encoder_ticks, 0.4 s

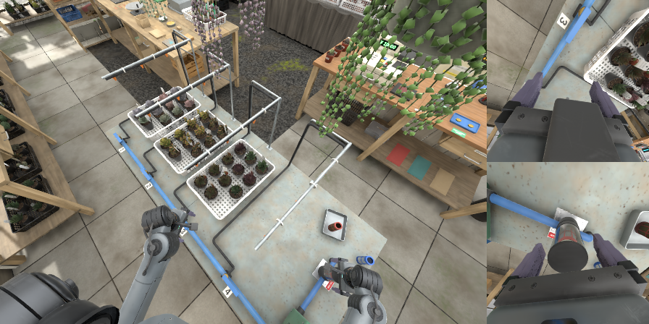R joints -13 -3 25 98 -26 -84 80, 323 -358 120, 0 0 -100, 98 21 0, 94. L joints -34 -5 5 134 37 -96 50, 234 289 250, 9 -8 -99, 99 5 9, 94. Torso joints 686. Base. Camera 220 26 1002, 45 19 -87, 40 -92 0
1902,2011,2331,3163,1747,1088,2953,94,1662,1990,2102,3570,2466,953,2612,94,686,0,0,2048

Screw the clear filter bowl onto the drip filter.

1889,1985,2319,3226,1893,1051,2815,94,1662,1989,2102,3570,2466,954,2611,94,687,0,0,2048
